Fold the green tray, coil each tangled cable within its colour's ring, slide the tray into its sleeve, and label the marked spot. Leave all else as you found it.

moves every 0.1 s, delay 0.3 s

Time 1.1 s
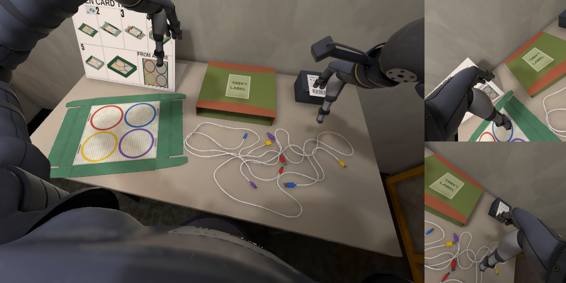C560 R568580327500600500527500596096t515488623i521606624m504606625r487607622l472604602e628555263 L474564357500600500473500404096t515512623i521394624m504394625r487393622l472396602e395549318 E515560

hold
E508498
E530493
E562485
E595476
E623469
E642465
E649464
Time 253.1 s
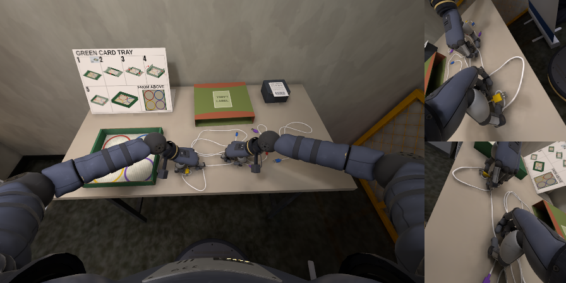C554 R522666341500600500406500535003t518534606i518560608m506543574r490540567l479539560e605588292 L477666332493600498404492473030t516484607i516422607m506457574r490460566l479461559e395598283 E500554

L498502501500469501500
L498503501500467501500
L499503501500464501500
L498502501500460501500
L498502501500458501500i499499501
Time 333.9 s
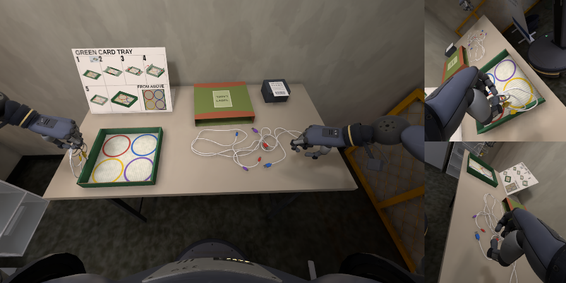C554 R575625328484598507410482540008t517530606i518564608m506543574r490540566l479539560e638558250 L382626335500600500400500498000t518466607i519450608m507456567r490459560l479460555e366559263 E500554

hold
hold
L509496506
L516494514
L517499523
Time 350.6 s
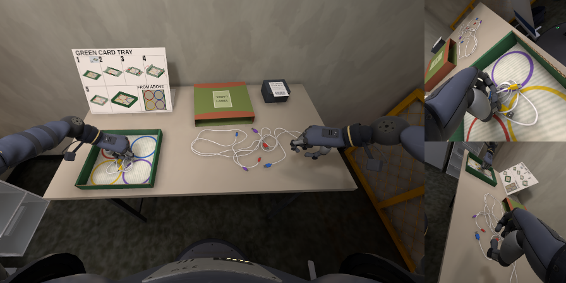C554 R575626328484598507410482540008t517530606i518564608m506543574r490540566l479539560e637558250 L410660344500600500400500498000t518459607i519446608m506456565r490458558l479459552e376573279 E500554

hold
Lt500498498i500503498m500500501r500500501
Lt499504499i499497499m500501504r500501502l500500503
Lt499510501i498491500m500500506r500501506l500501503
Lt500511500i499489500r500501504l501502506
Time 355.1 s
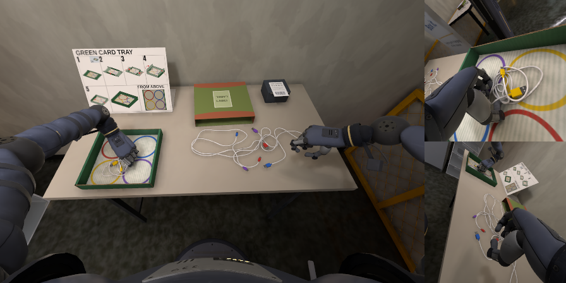C554 R575625328484598507410482540008t517530606i518564608m506543574r490540566l479539560e638558250 L408665343500600500432500574018t517476607i517430608m506457574r490460566l479461559e392579295 E500554

L505480505
L510470508500499500500e493483501
L517466508500491500500e489480496
L522467506500481500500i500501500
L526472505500473499500
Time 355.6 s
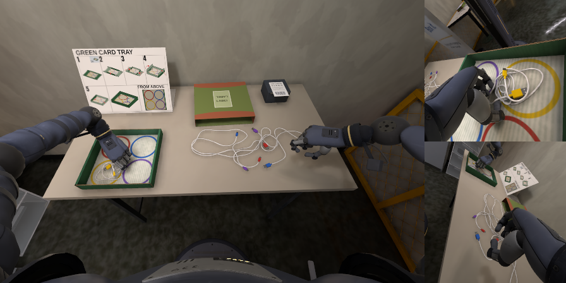C554 R575625328484598507410482540008t517530606i518564608m506543574r490540566l479539560e638558250 L406661340500600500433500574018t517476607i517429608m506457574r490460566l479461559e389577293 E500554

L527478505500468499500
L527483504500465499500
L526485502500465500500e483491481
L522489501500470500500e486490483
L517492501500476499500e490492487
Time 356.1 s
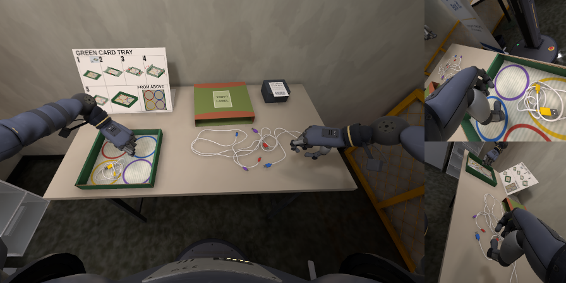C554 R575626328484598507410482540008t517530606i518564608m506543574r490540566l479539560e638558250 L419645344500600500408500539018t517477607i517430608m506457574r490460566l479461559e379569285 E500554

L510496500500486499500
hold
L500501500500499500500
hold
L499500500
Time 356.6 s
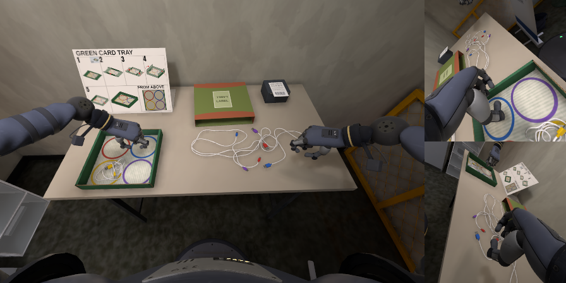C554 R575626328484598507410482540008t517530606i518564608m506543574r490540566l479539560e637558250 L428641345500600500400500499018t517477607i517430608m506457574r490460566l479461559e375566280 E500554

L499500500500502500500t501496500i501504500
L495503502500509500500t501495500i501505500
L491507505500517500500i501505500
L487511507500525500500t500497500i500505500
L484514508500530500500i500505500
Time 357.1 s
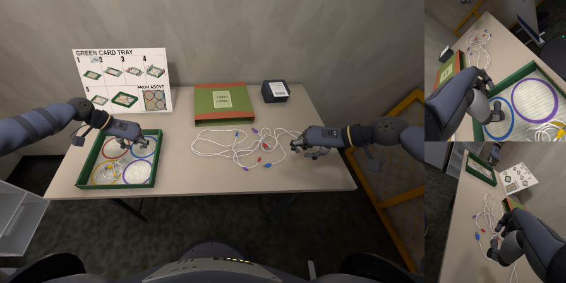C554 R575626328484598507410482540008t517530606i518564608m506543574r490540566l479539560e638558250 L428641345500600500400500498017t517476607i517431608m506457574r490460566l479461559e375566280 E500554

L483516507500532500500t500498500i500505500
L483519504500532500500t500497500i501505500
L483523502500532501500t500496500i501505500e529510526
L483527499500531501500t500496500i501505500e529510523
L485528496500526501500t500496500i500505500
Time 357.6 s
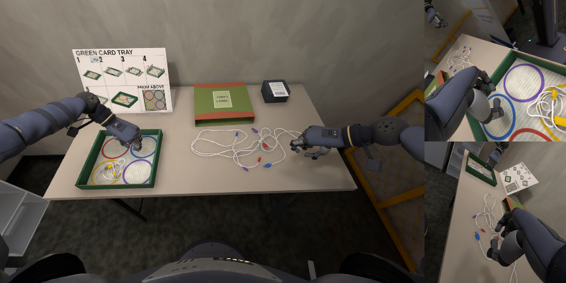C554 R575626328484598507410482540008t517530606i518564608m506543574r490540566l479539560e638558250 L421647348500600500409500542007t517470607i518439608m506457574r490460566l479461559e384571291 E500554

L486528491500521501500t500497499i500505499
L482519487500513500500t500497499
L478508484t500497500
L478501485t500497500i500501500
L482500488t500496500i501504499
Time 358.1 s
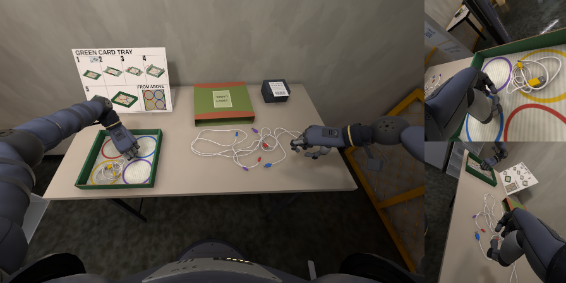C554 R575625328484598507410482540008t517530606i518564608m506543574r490540566l479539560e637558250 L411662346500600500444500583000t518464607i519447608m507457574r490460566l479461559e397578300 E500554

L490499494t500495500
L497499498t500495500
Lt500495499i500503499
L500500500t500494499
Lt500494498
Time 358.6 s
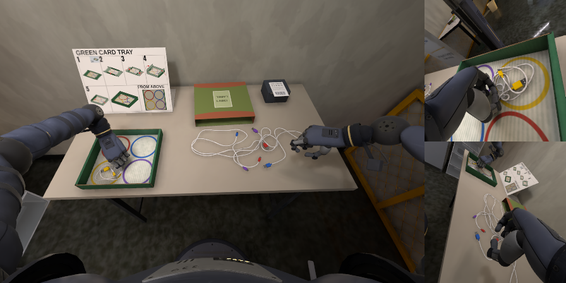C554 R575625328484598507410482540008t517530606i518564608m506543574r490540566l479539560e638558250 L403662340500600500445500583000t517461607i520450608m506457574r490460566l479461559e392577296 E500554

Lt501493498
Lt501496497
Lt501494496i501506496m500500497r500500497l500500498
Ll501500497
Lm500500497r500500497
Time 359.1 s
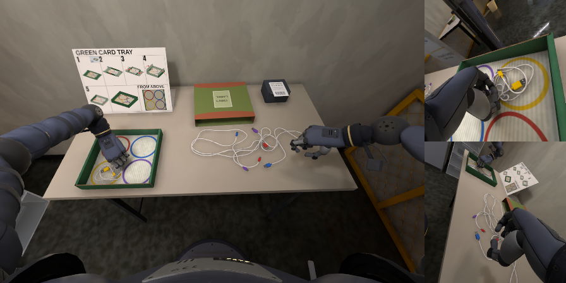C554 R575625328484598507410482540008t517530606i518564608m506543574r490540566l479539560e638558250 L403662340500600500445500583000t516459608i519449609m507457574r490460566l479461559e391577295 E500554

Lm500500497r500500497l501499498
Lm500500497r500500497l500500498
Lm500500497r500500497l500500498
Lm500500497r500499497l500500498
Lm500500497l500499498
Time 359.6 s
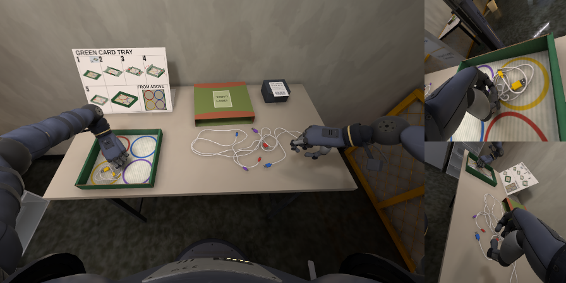C554 R575625328484598507410482540008t517530606i518564608m506543574r490540566l479539560e638558250 L403662340500600500445500583000t516459608i519449609m507457569r490460561l479460556e391577295 E500554

hold
Lm500499498r500499499l500499499
Ll500499499
Lr500499499
hold
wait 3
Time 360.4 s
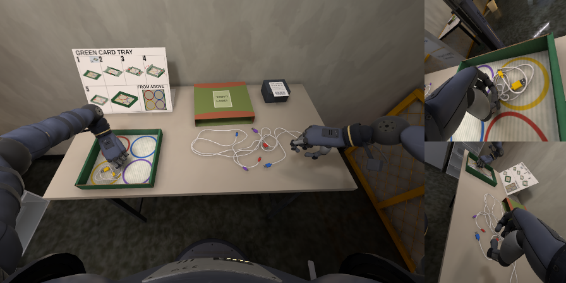C554 R575625328484598507410482540008t517530606i518564608m506543574r490540566l479539560e638558250 L403662340500600500445500583000t516459608i519449609m507456565r490458557l478458552e391577295 E500554

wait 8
L496500497
L493499494
L498493494501501500500
L508487495501502500500
L523490491500506500500e492490496
L532500485499510500500e497495498
L526512486500509500500e502503502
L512520492500506500500t501497498i500502498m500500502r500500502l501501502
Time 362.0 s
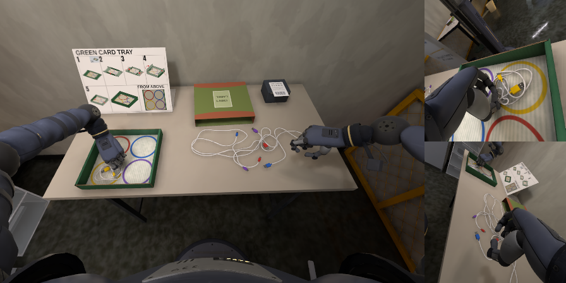C554 R575625328484598507410482540008t517530606i518564608m506543574r490540566l479539560e638558250 L403660338500600501446499584000t516459608i519449609m507456565r490458557l478458552e388575293 E500554

L496517497t501498498i500501498m500501504r500501504l501502503
L485508498m500501505r500501504l501501504
L482501498t501497497i501502498
L486499498t501496498i501505498m500500501l500500501
L497495500t501495497i501506497m500499498r499499498l500500498
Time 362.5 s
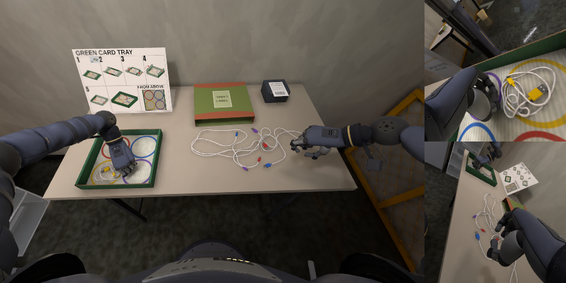C554 R575626328484598507410482540008t517530606i518564608m506543574r490540566l479539560e637558250 L411665333500600500457500590000t517459607i519448608m507456567r490459560l479460555e388577292 E500554

L507487502500499500500m500500497
L512473504500494500500t501494497i501506497m500500497r500500497l500499498
L514462506500488500500t501494498m500500497r500499498l500499498
L521460506500479500500r500499498
L529463506500471500500i501504498m500499499e486483490
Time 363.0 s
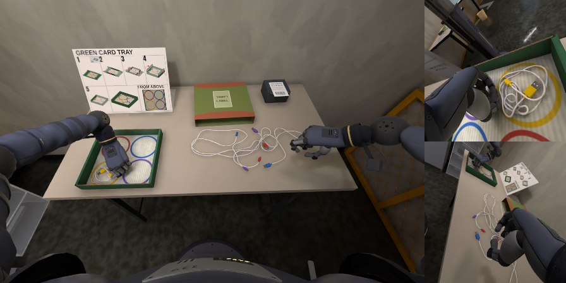C554 R575626328484598507410482540008t517530606i518564608m506543574r490540566l479539560e638558250 L408662333500600500456500590000t517459606i519449608m507456567r490458560l479460554e385574291 E500554

L536468506500464500500
L540473505500459499500t501495497
L541479504500458499500t501497498i500503498m499500502r500501501l501501501
L539484503500459499500i500502498m499501503r500501503l501501502
L534489502500465499500t501497498m500501503e491492488
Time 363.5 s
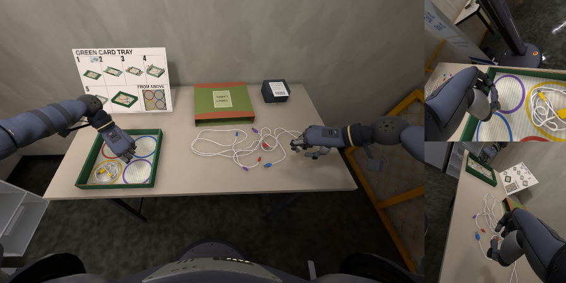C554 R575625328484598507410482540008t517530606i518564608m506543574r490540566l479539560e638558250 L423642336499600501419499558000t517458607i519448608m507455565r490458558l478459553e378566284 E500554

L526493502500473499500
L515496501500484499500
Lt501498498i501502499
hold
L499501500
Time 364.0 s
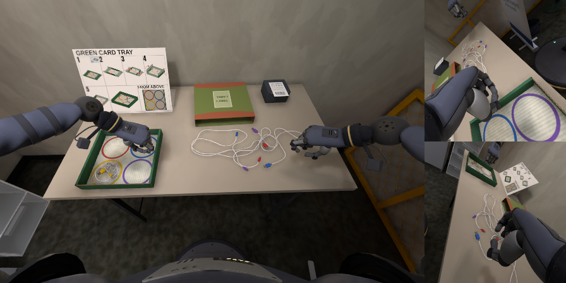C554 R575626328484598507410482540008t517530606i518564608m506543574r490540566l479539560e638558250 L439636337500600500400500503000t517458607i519448608m507457568r490459560l479460555e374564280 E500554

hold
hold
R492506503499484497500t500501500i500499500 Lt500501500i500499500
R482513506498467495500t500503499i500497499m500500498r500501498l500500498e487521543 Lt499510502i499488501m500500503r500500502l500500502
R474518510499455493500t500501500i500499500m500501500r499500500l501500500e477525561 Lt497521502i498477501m500500505l500501504
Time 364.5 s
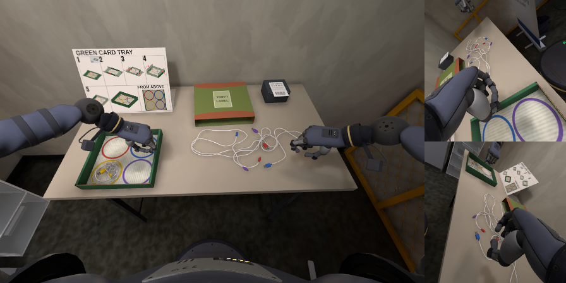C554 R575626328484598507410482540008t517530606i518564608m506543574r490540566l479539560e638558250 L441636337500600500400500498000t517459606i520448608m507456568r490459561l479460555e373563279 E500554

R470521511501448492500t500503499i500497499m500500498r500500499l500500499 Lt498523501i496476500m499500505r500500502l500501504
R468524510502445492500t500500501i500499500m500500501r500500501l500500501 Lt499517499i497485499r500500502
R469526508502444493500t500502499i500497499m500500499r500500499l500500499 Lr500500502
R470528506503444495500t500499500i500499500m500500501r500500501l500500501e447517556 Lt501502499m500500501r500500502
R469532505503444497500t500499501i500501501m500500501e443514550
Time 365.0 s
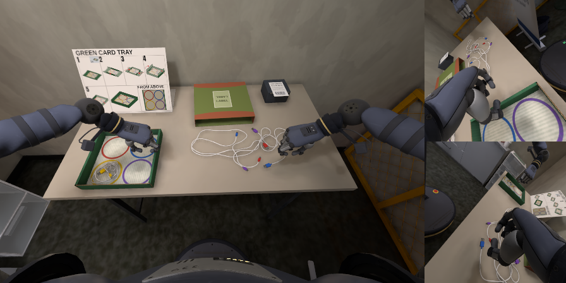C554 R566633331491600499402491481006t517532606i518562607m506544573r490540565l479539559e629568272 L440636337500600500400500498020t515477608i518427609m506457573r490459563l479461558e373563278 E500554

R469535505502444499500t500499501e440514542 Li500501500r500501501
R470538504500446499500m500500501e437516534 Lr500501501
R474536503500453500500e444514524
R480531502500464500500
R489518501501480500500
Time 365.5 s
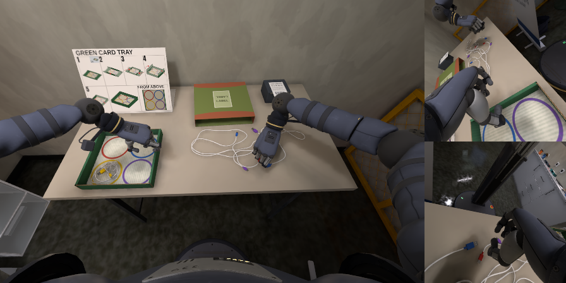C554 R550649335500600500466500406005t517532606i518561608m506543574r490540566l478539560e600578301 L440636337500600500400500498030t516484607i516421608m506457574r490459565l478461559e373563279 E500554

R496506499501493500500
hold
R501500500
hold
R500501500
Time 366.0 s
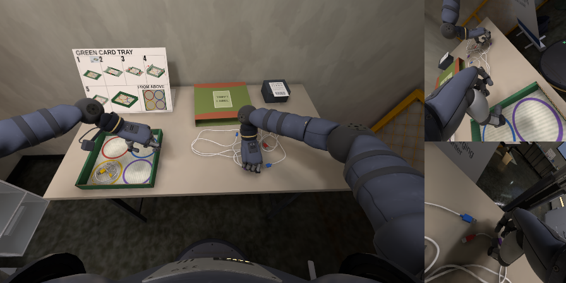C554 R542662336500600500520500402005t517533606i518562608m506543574r490540566l478539560e582583308 L441636337500600500400500498030t516484607i516422608m506457574r490460566l479461559e374563279 E500554

R500506500
R500511499
R500512499
R500510500
R500506500
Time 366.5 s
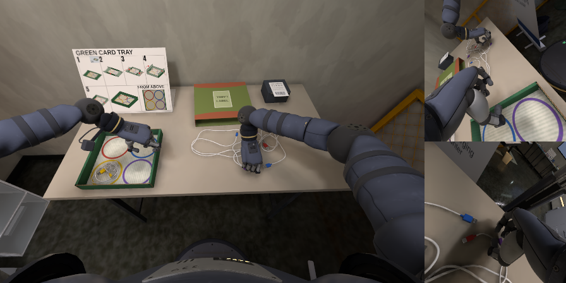C554 R542664336500600500519500402005t517533606i518562608m506543574r490540566l478539560e581584308 L441636337500600500400500498030t516484607i516422608m506457574r490460566l479461559e373563279 E500554

hold
R500502500
hold
Rt500504500i500497501
Rt500505500i500496501
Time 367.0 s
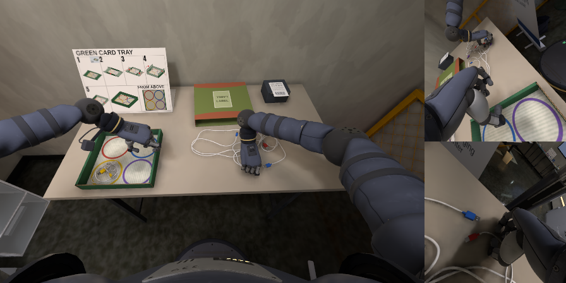C554 R542667336500600500519500402005t517533606i518561607m506543574r490540566l478539560e580586308 L441636337500600500400500498030t516484607i516422608m506457574r490460566l478461559e373563279 E500554

hold
Ri500496500
Ri500496500
Rt500501500i500496501
Rt500502500i500496501
Rt500503500i500496501
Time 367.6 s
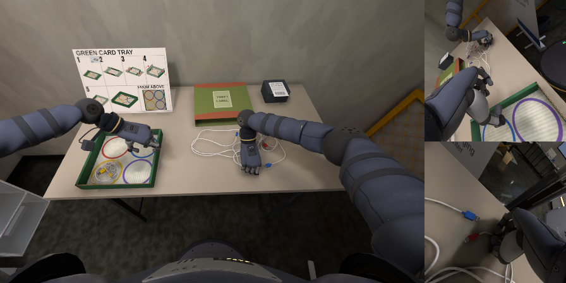C554 R542667336500600500519500402000t517538606i519556607m506543574r490540566l478539560e580586308 L441636337500600500400500498030t516484607i516422608m506457574r490460566l479461559e373563279 E500554

Rt500503500
Rt500504500i501496500
Rt500504500
Rt500505499i501495499
Rt500502498i500497498
Rt500505497i500495497m500500497r500500497l501500497
hold
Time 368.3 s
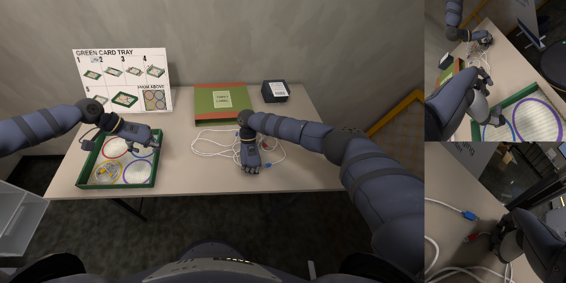C554 R542666336500600500519500402000t518540607i519553608m506543574r490540566l478539560e580585308 L441636337500600500400500498030t516484607i516422608m506457574r490460566l479461559e374563279 E500554

Rm500500497r500500497
Rm500500497r500500497l501501497
Rm500500497r500500497
Rm500500497r500500497
R500501501m500500497r500501497l500500498
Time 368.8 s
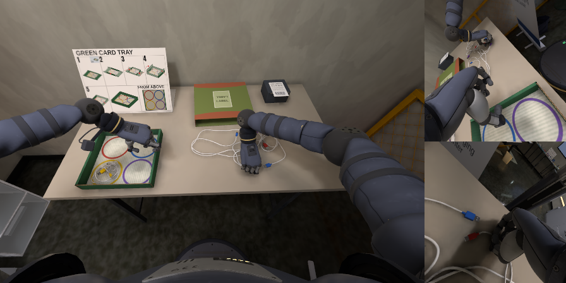C554 R542666336500600500519500402000t518540607i519553608m506543571r490540563l479539557e580585308 L441636337500600500400500498030t516484607i516422608m506457574r490460566l478461559e373563279 E500554

R499495501m500500497
R498486502500502501500l500501498
R496470504500508500500m500501498r499501499
R495457506499514500500l500501499
R493451507497523500500r500501499e514480503
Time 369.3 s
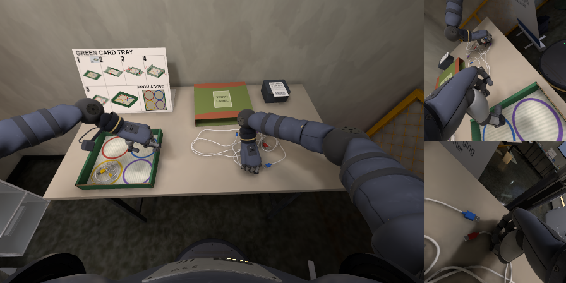C554 R542666336500600500519500402000t517540607i519553608m507544566r490541559l479540553e580585308 L441636337500600500400500498030t516484607i516422608m506457574r490460566l479461559e373563279 E500554

R492449508496532501500e517481501
R492449509495537501500e519484498
R492449509494539502500e521487496
R491449510493538503500e522488493
R491449509493535504500e523488491
